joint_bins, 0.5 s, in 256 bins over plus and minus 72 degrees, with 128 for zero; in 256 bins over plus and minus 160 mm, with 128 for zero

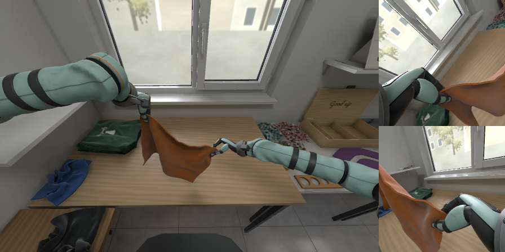R joints 44 65 -62 110 103 -18 41, 436 -98 1076, -21 81 -55, 97 25 0, 0, tips 14 28 105, 19 41 105, 3 41 106. L joints 87 68 -58 126 103 -102 103, 431 144 1270, 4 -1 -100, -99 13 -4, 0, tips 12 -29 106, 15 -40 105, 6 -39 106. Torso joints 392. Base. Head 0 40. Camera 86 0 1533, 75 0 -66, 0 -100 0

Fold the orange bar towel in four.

144 142 121 145 82 107 183 0 128 128 128 128 128 128 128 128 128 121 128 126 135 120 131 132 0 128 128 128 128 128 128 128 128 128 128 128 128 128 128 128
